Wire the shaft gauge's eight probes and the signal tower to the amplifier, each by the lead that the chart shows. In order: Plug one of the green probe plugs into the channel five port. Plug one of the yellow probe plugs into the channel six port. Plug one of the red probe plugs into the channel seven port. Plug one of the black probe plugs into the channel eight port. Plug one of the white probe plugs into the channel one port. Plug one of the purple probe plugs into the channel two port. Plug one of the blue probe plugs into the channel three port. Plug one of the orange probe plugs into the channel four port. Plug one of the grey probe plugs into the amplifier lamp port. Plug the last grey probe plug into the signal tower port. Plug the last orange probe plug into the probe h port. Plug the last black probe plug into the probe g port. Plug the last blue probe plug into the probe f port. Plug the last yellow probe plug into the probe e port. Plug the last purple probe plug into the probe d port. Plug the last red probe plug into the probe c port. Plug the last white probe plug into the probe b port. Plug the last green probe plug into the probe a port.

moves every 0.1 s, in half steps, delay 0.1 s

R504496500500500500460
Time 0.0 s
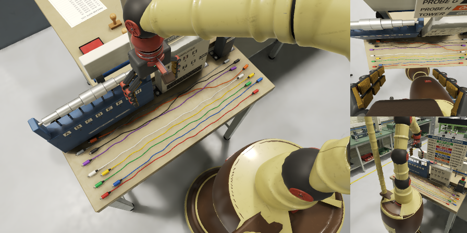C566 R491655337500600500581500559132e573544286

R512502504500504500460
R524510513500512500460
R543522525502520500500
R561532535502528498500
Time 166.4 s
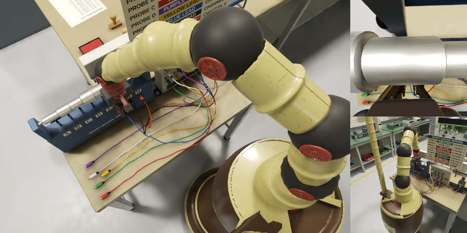C566 R457715349496600503580501560014e528574309

hold
hold
R502492500
R504482498
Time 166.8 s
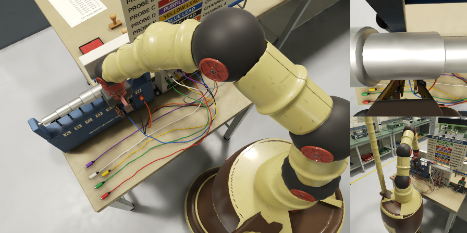C566 R457715348497600503580501560019e528574309

R504470490500498500500
R504460480500496500500
R505460468500486500500
R505464456502474498500
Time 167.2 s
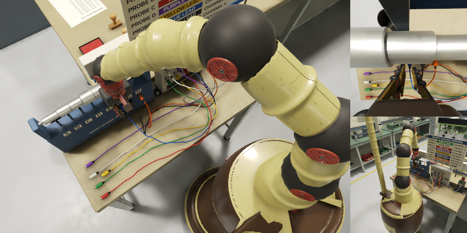C566 R457709345496600503578501562019e530571307

R503472448502468498500
R501480444502466498500
R501488442500464498500
R503492442500462498500
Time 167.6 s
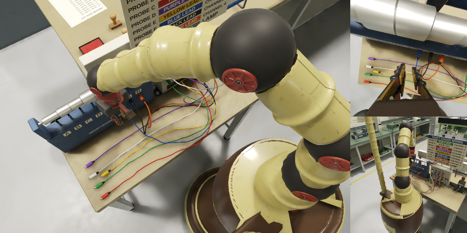C566 R457704334497600505561498580019e533566300

R503494442502464498500
R503494440502464498500
R503498440502464498500
R501504442502464498500
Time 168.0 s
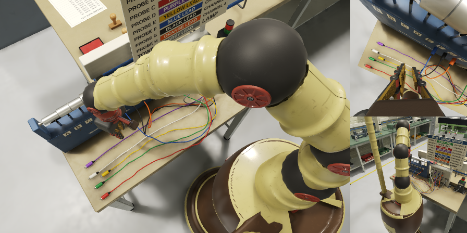C566 R457703321497600506536496593019e534564294

R497508444502464500500
R491510446502464500500
R487514448502464500500
R483520450502464500500
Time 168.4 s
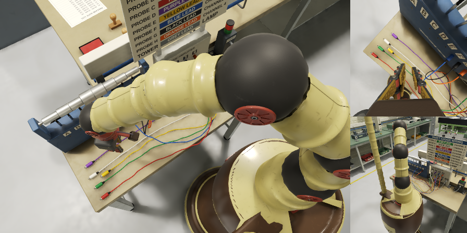C566 R456706309496600507509493599019e533564288

R479526454502464500500
R477530457502464500500
R477534463500462500500
R475534467500462502500
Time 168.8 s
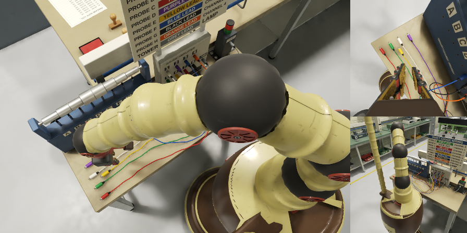C566 R450713299495600508481491598019e528568284

R475538471502464502500
R478544478502464502500
R482542484502464504500
R488538490502466504500
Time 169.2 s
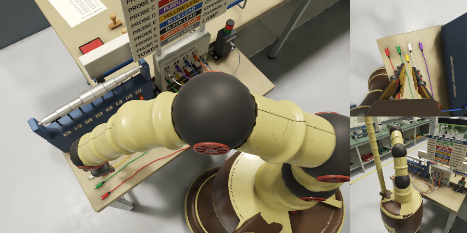C566 R444723293492599507455490589019e520574282

R494528496502474502500
R498520500502484502500
R500510500500492502500
hold
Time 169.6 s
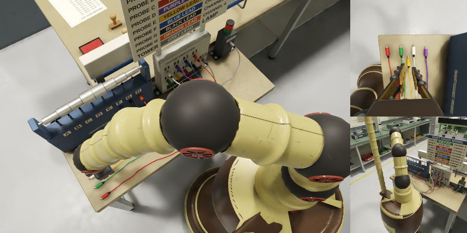C566 R442729292490599507440488579019e516579281

hold
hold
hold
R502506500
R500516500
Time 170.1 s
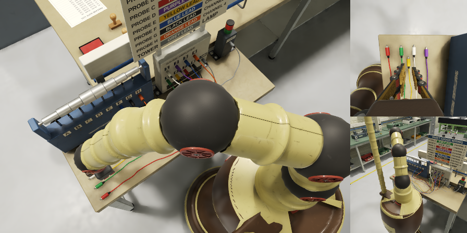C566 R442730292489599507440488579019e516579282

R500524502
R498524502
R500526502
R498524502
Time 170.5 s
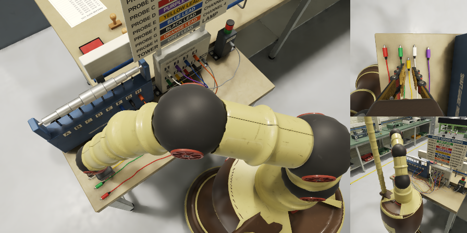C566 R442736293490599507440488579019e513583282

R500520502
R502514500
R502508500
R502506500
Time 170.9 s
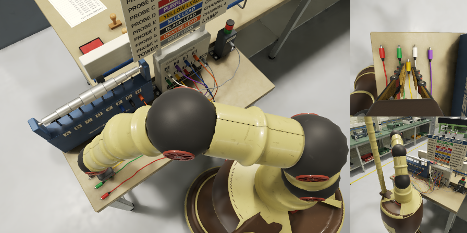C566 R441740293490599507440488579019e511587282

hold
hold
hold
R504498500502500500481
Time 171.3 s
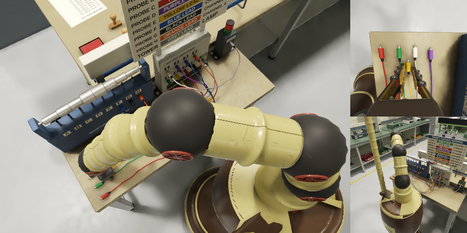C566 R441741293490599507440488579019e510587283

hold
hold
hold
R502498500
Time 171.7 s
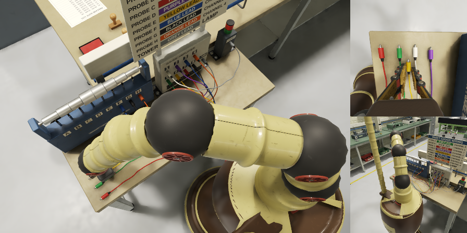C566 R441741293490599508440488579014e510587282

hold
hold
hold
hold
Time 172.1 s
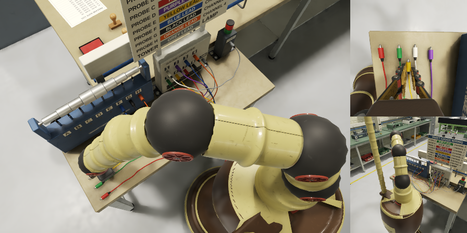C566 R441741293490599508440488579012e510587282

hold
hold
hold
R502488498
R504478498500502500500
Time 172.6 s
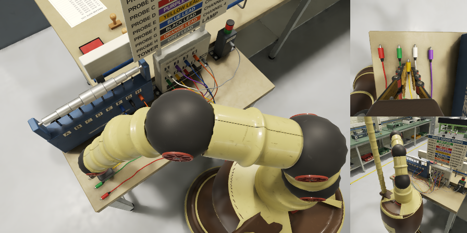C566 R441741293490599508440488579012e510588282

R506464498498510500500
R508456500498520500500
R510450504498530500500
R510448506498536498500
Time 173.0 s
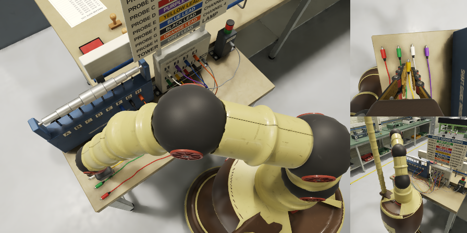C566 R442734293491599508449488585012e513583282

R510448510498538498500
R512450512496538498500
R514452518496538498500
R516452522498538498500
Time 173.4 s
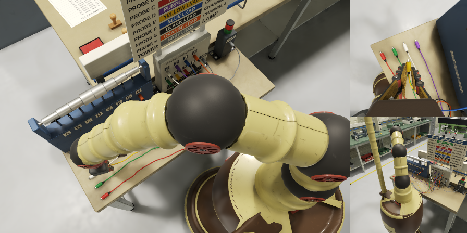C566 R444723296494600507475491596012e518577283

R515456528498538500500
R515460532498536500500
R515466536496536500500
R517472540496538500500
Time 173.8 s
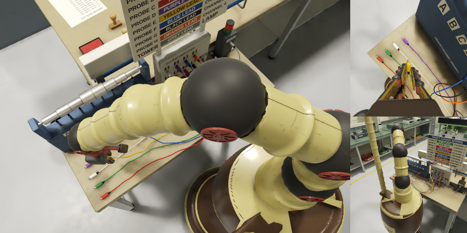C566 R447715302496600507503493600012e523572285

R517476542498538500500
R517480544498538500500
R517488546498538500500
R515492548498538500500
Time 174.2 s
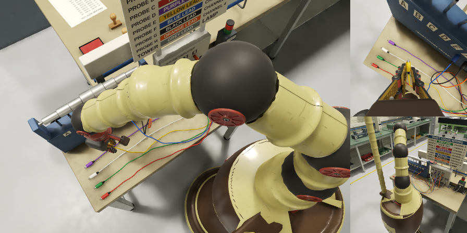C566 R450711312497600505532496595012e527570290

R513496548498538502500
R511500548498538502500
R511504548500536502500
R509504548500536502500
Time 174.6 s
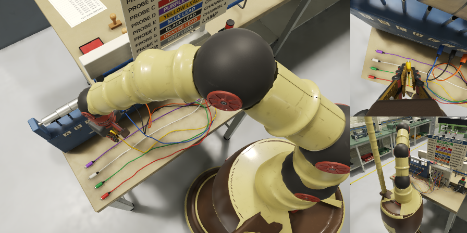C566 R452711323498600503558498582012e527570295

R507506546500538502500
R503508546498536502500
R499510540500526502500
R493508532500514502500
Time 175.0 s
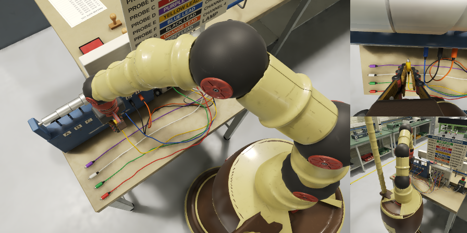C566 R453713333498600503578500563012e526572301

R496506522
R498502514
R500498506
hold
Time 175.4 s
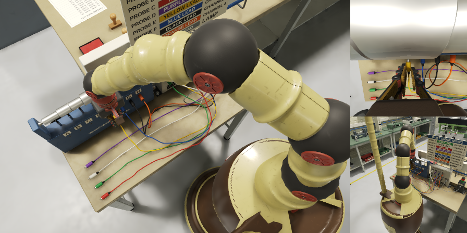C566 R451715338497600503580501560012e525575304

hold
R498498504500502500500
R494498508
R494498510
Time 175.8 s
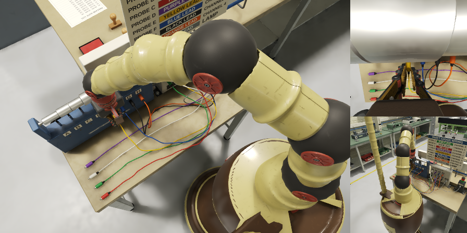C566 R451715338497600503580500560012e524575305

R496496510
R496494510
R494496510
R494496512
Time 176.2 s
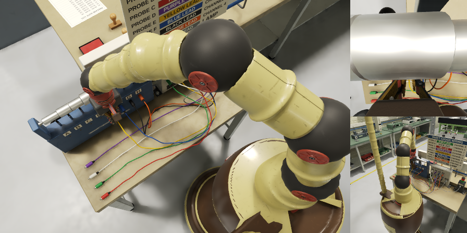C566 R449715340498600503580500560012e523576306

R492496514
R490496516
R490496518
hold
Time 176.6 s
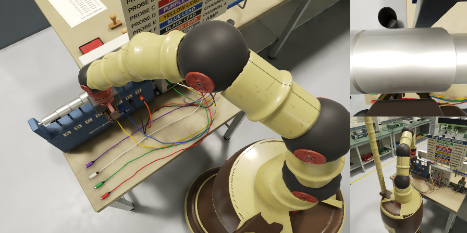C566 R448715342498600502580500560012e522578307

hold
R498496506
R500496500
R504496496
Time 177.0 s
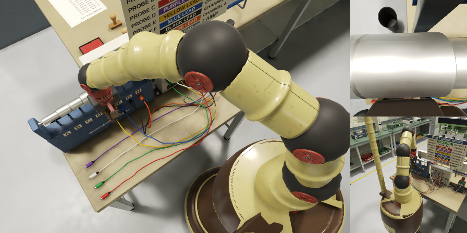C566 R448715342498600502580500560012e522578308

R506496494
hold
hold
R506496496500500500515
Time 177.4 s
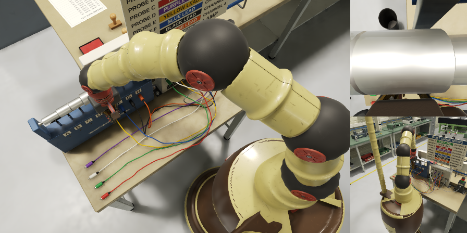C566 R448716342497600503580500560012e522577307

R506496496500500500507
hold
hold
hold
hold
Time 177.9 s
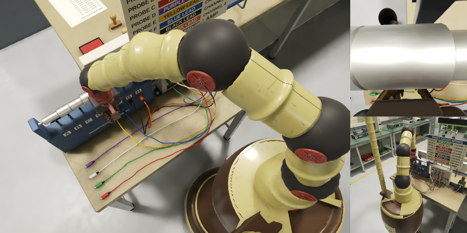C566 R448715342497600503580500560021e523577306

R502492500
R504484498
R504474492
R504464484500496500500
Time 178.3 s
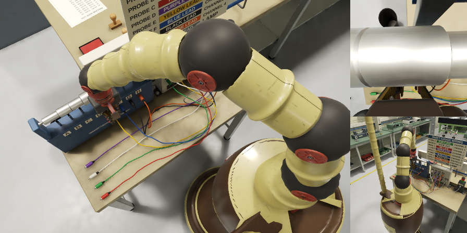C566 R448714342497600503580500560019e523576306

R503460476500488500500
R501464468500478500500
R499472460500468500500
R497476456500464500500
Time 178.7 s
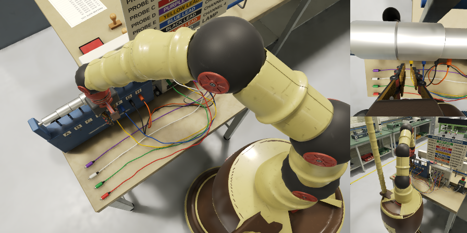C566 R448707337497600503575500567019e526572302

R495484454500462500500
R491488452500462500500
R487494454500462500500
R483498456500462500500
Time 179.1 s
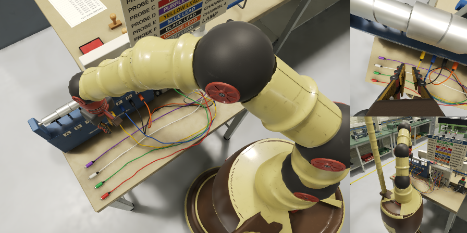C566 R446704327496600503553500585019e527569297

R479502458498462500500
R475508461498462502500
R473516465500462502500
R473520469500464502500
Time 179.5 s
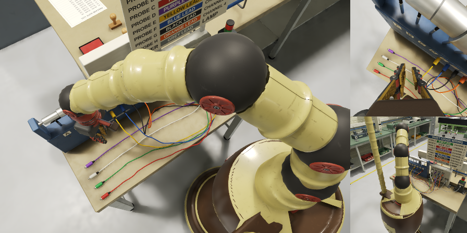C566 R441705317495600501526500597019e524571294

R473522471498464502500
R473524473498462502500
R473526475500462502500
R474528477500462502500
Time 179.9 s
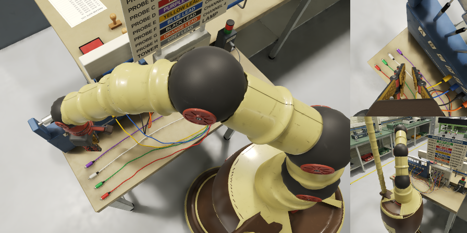C566 R434711311495600499498500600019e518576292

R474530477500462502500
R478534480500462502500
R480536482500462502500
R482538484500464502500
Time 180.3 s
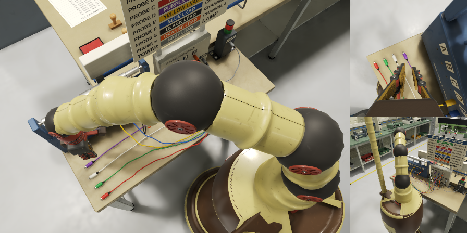C566 R428719306495600498469500595019e512582291

R486536488500464502500
R492532492498464502500
R498524494498474502500
R502516498500486500500
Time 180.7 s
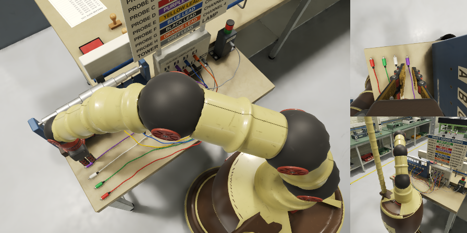C566 R424727303495600496444500583019e507589291

R502506498
R502500498500498502500
hold
hold
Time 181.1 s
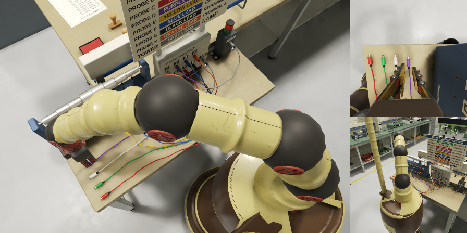C566 R424730303495600496438500579019e505591291

R502508500
R502522500
R502532500
R500532498
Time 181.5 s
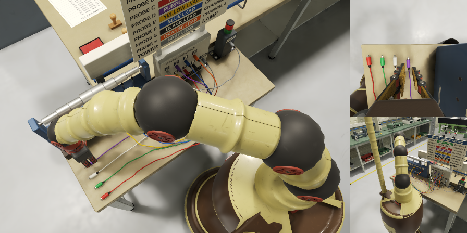C566 R424733303495600496438500579019e504593291

R502528498
R502522498
R500512500
R502506500
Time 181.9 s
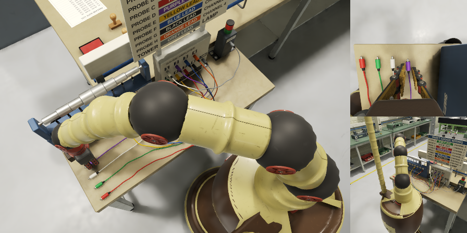C566 R424740303495600496438500579019e502597292

hold
R504498498
R504498498500500500481
hold
